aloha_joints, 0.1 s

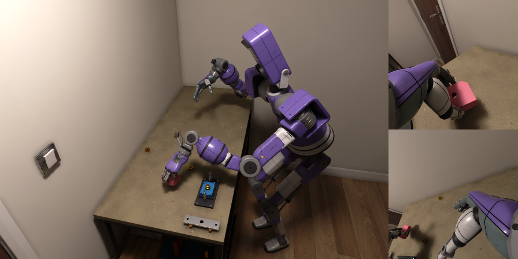R joints 23 55 49 137 -93 92 -86, 393 -296 267, 30 81 -51, 73 -54 -42, 96, tips 15 -12 123, 21 106 124, 4 106 125, -13 107 122. L joints 79 10 -37 81 -1 -93 77, 676 110 73, 22 -15 -96, -72 -69 -5, 50, tips 15 -13 124, 24 -78 125, 6 -78 125, -10 -41 58. Torso joints 376. Base. Camera 744 1070 975, -17 -81 -56, -97 24 -5
[1.377, 0.175, -0.637, 1.419, -0.013, -1.617, 1.344, 0.52, 0.015, -0.013, 0.124, 0.024, -0.078, 0.125, 0.006, -0.078, 0.125, -0.010, -0.041, 0.058, 0.406, 0.958, 0.848, 2.384, -1.625, 1.610, -1.498, 1.00, 0.015, -0.012, 0.123, 0.021, 0.106, 0.124, 0.004, 0.106, 0.125, -0.013, 0.107, 0.122, 0.376, 0.000, 0.000, 0.000]

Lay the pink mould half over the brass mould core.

[1.338, 0.310, -0.673, 1.678, 0.032, -1.629, 1.220, 0.37, 0.018, -0.049, 0.115, 0.022, -0.059, 0.121, 0.005, -0.060, 0.120, -0.010, -0.041, 0.057, 0.405, 0.957, 0.849, 2.385, -1.626, 1.610, -1.498, 1.00, 0.015, -0.012, 0.123, 0.021, 0.106, 0.124, 0.004, 0.106, 0.125, -0.013, 0.107, 0.122, 0.376, 0.000, 0.000, 0.000]
